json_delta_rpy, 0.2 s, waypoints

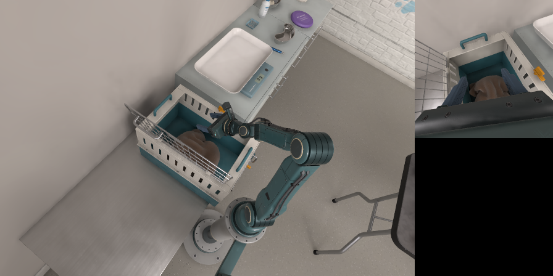R 365 -205 413, 77 -9 -64, -12 -99 0, 75. Camera 193 289 1219, 13 -47 -87, -81 -56 17

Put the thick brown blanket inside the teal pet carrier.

{"arm": {"position": {"x": -7.2, "y": -0.1, "z": 52.0}, "rotation": {"roll": -0.2, "pitch": -4.4, "yaw": -0.1}}}
